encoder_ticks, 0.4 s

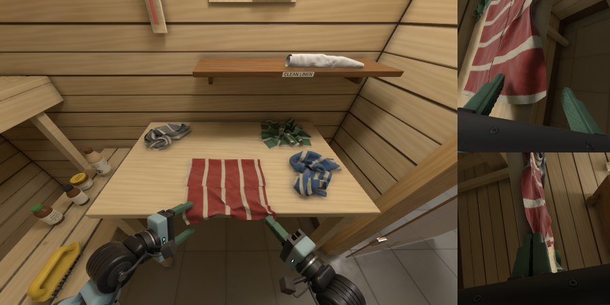R joints 7 25 -19 131 -156 14 -99, 420 -124 797, 84 53 -8, 9 2 100, 2. L joints 16 15 -11 135 -148 58 -89, 438 126 781, 69 -55 -48, -57 0 -82, 80. Torso joints 356. Base. Head 0 42. Camera 215 0 1264, 74 0 -67, 0 -100 0
2125,2331,1836,3534,275,2206,927,2,2236,2216,1928,3579,363,2711,1041,80,356,0,0,2048,2047,2525

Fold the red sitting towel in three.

2125,2331,1836,3534,274,2206,927,0,2230,2217,1927,3576,363,2701,1037,80,356,0,0,2048,2046,2525
